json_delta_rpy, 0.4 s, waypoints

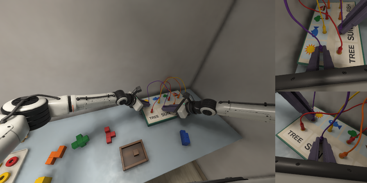R 503 -244 50, 55 47 -69, 64 -77 -1, 12. L 553 -134 53, 31 -66 -69, -91 -42 -1, 12. Base. Camera 148 -9 571, 72 -10 -69, -13 -99 0

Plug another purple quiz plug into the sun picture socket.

{"right": {"position": {"x": -1.0, "y": -1.2, "z": -5.8}, "rotation": {"roll": -0.7, "pitch": 1.0, "yaw": 0.0}, "grip": 0.00}, "left": {"position": {"x": -0.2, "y": 1.4, "z": -6.3}, "rotation": {"roll": 1.2, "pitch": 0.5, "yaw": 0.0}, "grip": 0.00}}
